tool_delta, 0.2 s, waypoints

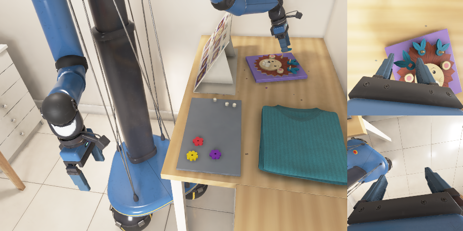R -277 617 471, 8 99 -6, -17 -5 -98, 94. L 504 711 1254, 36 92 -17, -43 0 -90, 54. Base. Camera 794, -5 67 74, 100 8 0

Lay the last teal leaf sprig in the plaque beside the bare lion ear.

R500500500 L495495509503501496490 B500500500
